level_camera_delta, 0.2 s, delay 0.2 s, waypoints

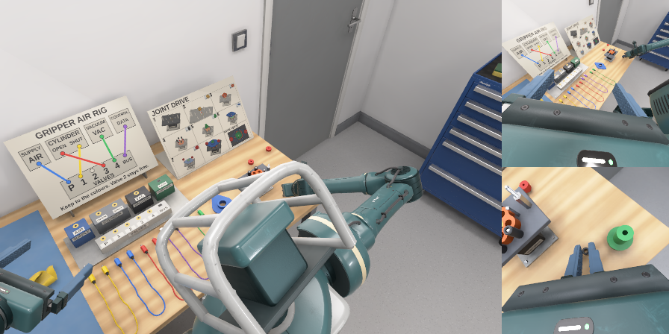R 180 979 843, -10 77 63, 99 -1 17, 13. L -334 533 289, 17 43 89, 94 21 -28, 110. Base. Camera 1818, 1 71 70, 100 -2 0

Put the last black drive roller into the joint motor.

R460440530501520500487 L500500500 B500500500
